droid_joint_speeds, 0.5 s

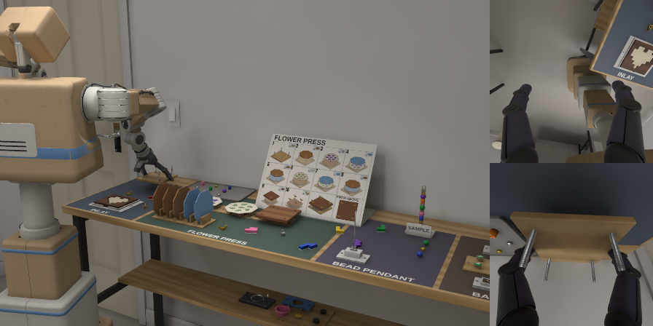R joints 86 8 -120 63 -53 -25 77, 585 -214 58, 54 -19 -82, 34 94 0, 118, tips 0 -67 147, 0 68 147. L joints 124 20 -111 107 -72 28 -95, 370 177 261, 0 0 -100, 0 -100 0, 126, tips 0 75 146, 0 -74 147. Torso joints 598. Base. Camera -1508 -944 692, 95 16 -26, 16 -99 -1

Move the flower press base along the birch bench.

[0.25, 0.07, 0.07, 0.22, -0.22, 0.08, 0.12, 0.18, 0.000, 0.000, 0.000, 0.000, 0.000, 0.000, 0.01, 0.00, 0.00, 0.00, 0.00, 0.01, 0.00, 0.00, 0.000, 0.000, 0.000, 0.000, 0.000, 0.000, -0.003, 0.000, 0.000, 0.000]
